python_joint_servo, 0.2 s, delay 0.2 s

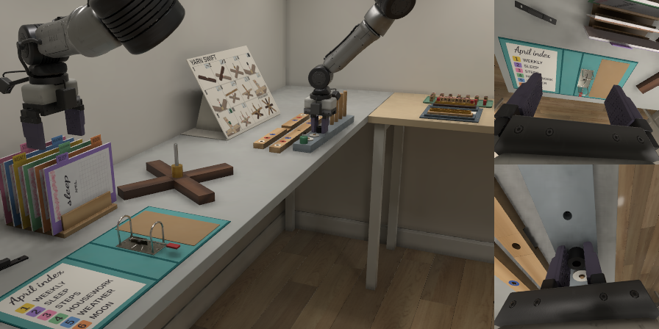R joints -39 49 -8 91 43 -45 100, 122 -505 39, 0 0 -100, -100 4 0, 23. L joints -12 61 -11 112 54 -81 25, 330 448 239, 0 0 -100, 0 -100 0, 94. Torso joints 752. Base. Camera -456 1215 518, 42 -85 -32, -90 -44 -2
right.servo_j([-0.684, 0.854, -0.143, 1.580, 0.758, -0.793, 1.749])
right.gripper.move(0.023)
left.servo_j([-0.210, 1.072, -0.193, 1.963, 0.950, -1.407, 0.440])
left.gripper.move(0.094)
torso.move(0.752)
base.move(0.000, 0.000, 0.000)

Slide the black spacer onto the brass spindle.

right.servo_j([-0.726, 0.887, -0.122, 1.645, 0.755, -0.808, 1.795])
right.gripper.move(0.000)
